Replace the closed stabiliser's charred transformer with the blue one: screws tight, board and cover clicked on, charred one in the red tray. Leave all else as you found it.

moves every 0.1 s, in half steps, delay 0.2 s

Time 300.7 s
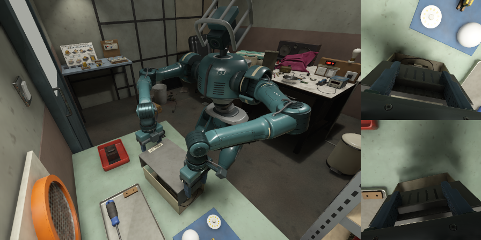C534 R461639392500600500573500569069e452576466 L506637343500600500427500432069e580572358

L499500502
R500508500 L499512502
R500522500 L499524502
R501536498 L500538500
R501544498 L500546500
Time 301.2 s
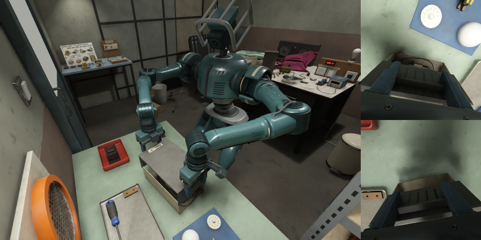C534 R461640392500600500573500569069e452577466 L506639343500600500427500432069e580573358

R500548500 L501550502
R500546500 L501548502
R501536498 L500538500
R501526498 L500528500500500500500e494508500
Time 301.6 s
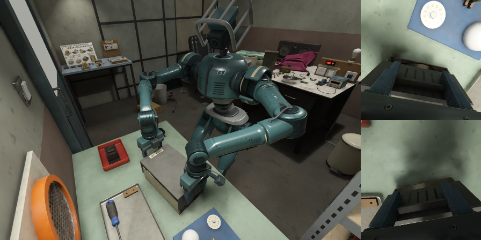C534 R461650392500600500572500569069e452583465 L506648343500600500427500432069e579578358

R500516500 L499518502e496502501
R500512500 L501512502e496504499
L499506502e498504501
L499504502e496500501
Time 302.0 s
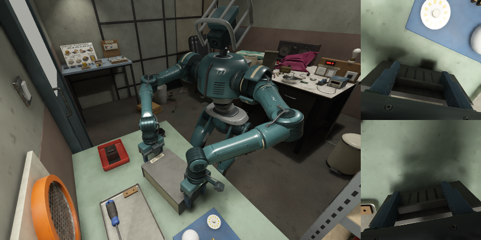C534 R461656392499600500572500569069e453585465 L506654343499600500427500432069e578579358

hold
R500502500
hold
R500506500 L499508502
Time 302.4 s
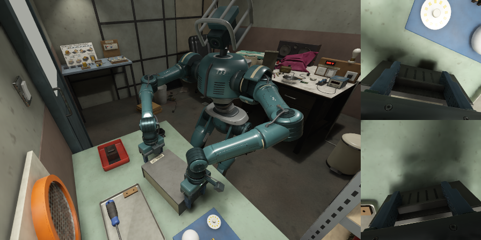C534 R461656392499600500572501569069e453585465 L506654343499600500427499432069e578579358

R500510500 L499512502
R500514500 L499516502
R500518500 L501520502
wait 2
R500512500 L499514502
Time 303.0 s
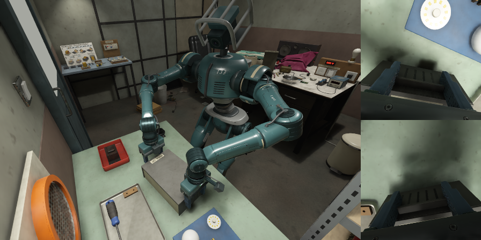C534 R461657392500600499572501569069e453586465 L506655343499600500427499432069e577579358

R500506500 L499508502
R500500500 L499502502
R500494500 L499496502
L499494502
R500492500
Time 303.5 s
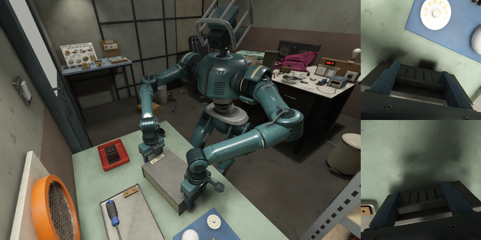C534 R461657392500600499572501569069e453585465 L506655343499600500427499432069e578579358

hold
hold
R502498501500500500500 L500498500500500500500
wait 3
R500498500
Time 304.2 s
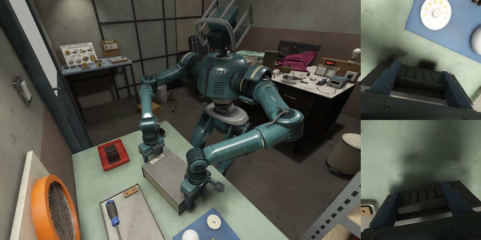C534 R461657392500600500572501569069e453585465 L506655343499600500427499432069e578579358

hold
hold
hold
R500500500500500500523 L500500500500500500523
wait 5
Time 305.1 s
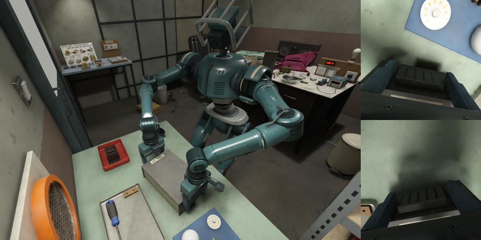C534 R461656392500600499572501569092e453585465 L506654343499600500427499432092e578579358

R500496500 L502496501
R499482502 L499484502
R499464502 L499464502
R499438502 L499438502
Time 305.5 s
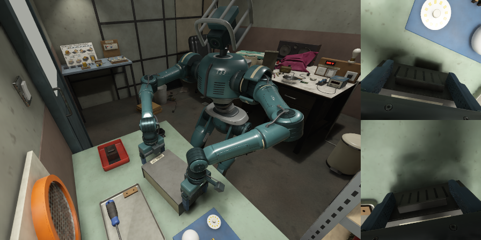C534 R461655392500600500572501569092e453584465 L506653343499600500427499432092e578579358

R503416503 L501416504
R510406509 L510406509
R516408517 L515408514
R518420517 L516420517
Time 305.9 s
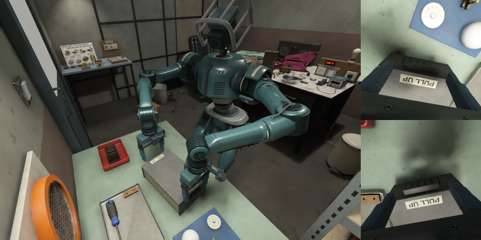C534 R462639393500600499572501569092e451576467 L507637344499600500427499432092e581572358

R517438515 L515438514502500499500
R510460511 L510462509
R505478505 L505478505
R503490503 L503490503
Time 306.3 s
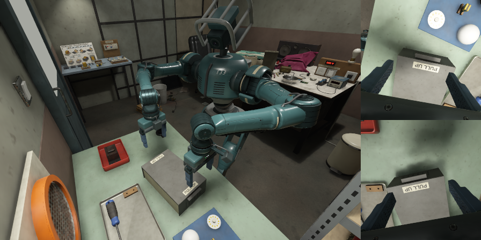C534 R465625396499600499573501569092e450568470 L510623347500600500427500432092e585567358

R502498501
hold
hold
hold
hold
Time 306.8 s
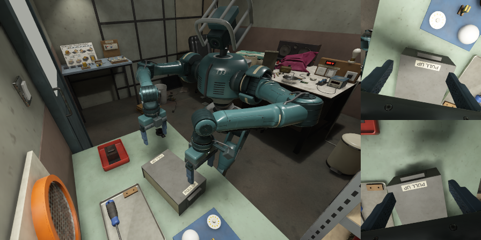C534 R465623396500600499573501569092e450568470 L511622348500600501427500432092e586567358

L498500499
hold
hold
L500502500
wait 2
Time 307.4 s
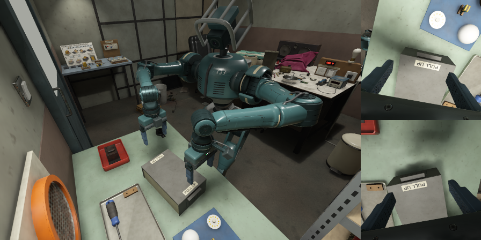C534 R465623396500600499573501569092e450568470 L511622348500600501427500432092e585567358

hold
hold
hold
hold
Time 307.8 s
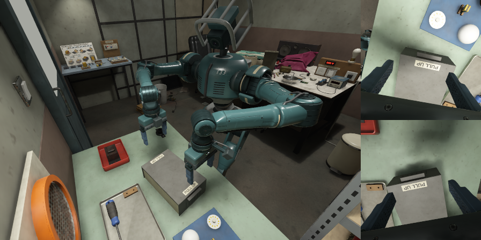C534 R465623396500600499573501569092e450568470 L511622348500600501427500432092e585567358

hold
hold
hold
hold
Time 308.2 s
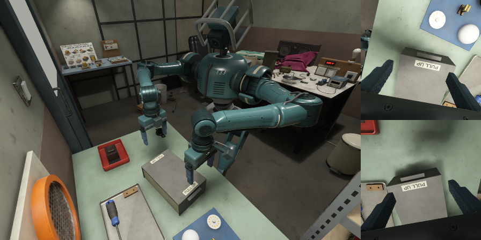C534 R465623396500600499573501569092e450568470 L511622348500600501427500432092e585567358

done
